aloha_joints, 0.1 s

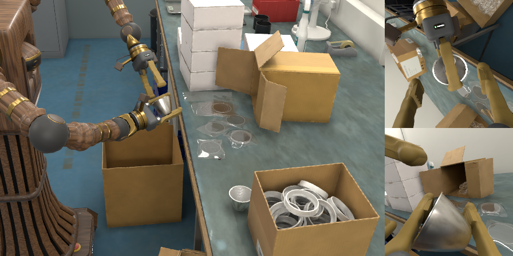R joints 75 49 73 103 -63 40 165, 592 -132 137, 84 54 8, 52 -74 -43, 50. L joints 124 3 41 92 0 -4 39, 541 -99 177, 35 -66 -67, -30 59 -75, 90. Torso joints 324. Camera 463 -1392 870, 13 83 -54, 99 -13 4
[2.165, 0.047, 0.720, 1.603, 0.006, -0.071, 0.681, 0.90, 1.303, 0.847, 1.273, 1.799, -1.098, 0.699, 2.883, 0.50, 0.324]

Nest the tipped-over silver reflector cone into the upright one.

[2.093, 0.027, 0.737, 1.551, -0.001, -0.031, 0.666, 0.89, 1.317, 0.843, 1.274, 1.833, -1.055, 0.706, 2.836, 0.44, 0.324]
